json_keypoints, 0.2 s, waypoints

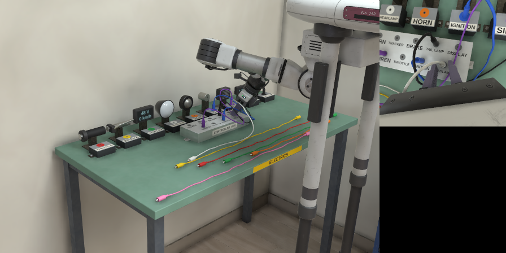R 691 -125 66, 47 20 -86, 39 -92 0, 26. Base. Camera -554 1283 732, 68 -63 -37, -67 -74 1
{"arm": {"points": [634.1, -149.3, 169.2, 681.8, -103.6, 66.3, 699.8, -146.4, 66.2]}, "base": [0.0, 0.0, 0.000]}

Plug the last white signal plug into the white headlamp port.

{"arm": {"points": [628.2, -150.8, 185.4, 676.1, -105.6, 82.5, 694.2, -148.4, 82.6]}, "base": [0.0, -0.6, 0.000]}
